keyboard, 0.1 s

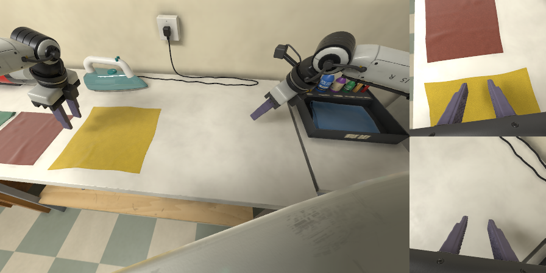R 194 383 404, -24 92 32, 78 -1 63, 45. L -465 398 382, -34 94 2, 7 0 100, 45. Base. Head -17 52. Camera 468, 0 79 61, 100 0 0

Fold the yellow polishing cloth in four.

R> a25 s2 q3
